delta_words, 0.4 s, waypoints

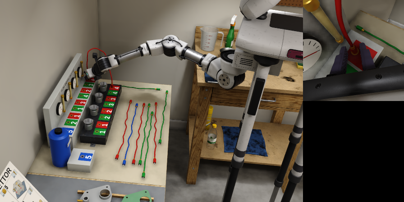R -309 979 1715, -48 67 57, 76 0 65, 26. Base. Camera 1087, 3 55 84, 100 -5 0

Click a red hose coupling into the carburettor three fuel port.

R right 74 up 102 near 89 tipaway 4 ccw 11 tipright 11 open 3 B500500500
